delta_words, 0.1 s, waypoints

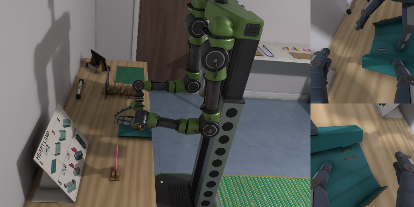R -79 1046 1451, -52 70 -49, -85 -45 26, 126, tips 0 -75 145, 12 74 147, -12 74 147. L -68 994 1346, -60 53 59, 77 58 26, 126, tips 0 75 145, 12 -74 147, -12 -74 147. Base. Camera 1098, 5 53 85, 100 -10 0

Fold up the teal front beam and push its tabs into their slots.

R right 3 down 12 tipaway 1 tipleft 2t500487493i500500500m500500500 L down 7 away 8 tipaway 1t500503499i500500500m500499500 B500500500
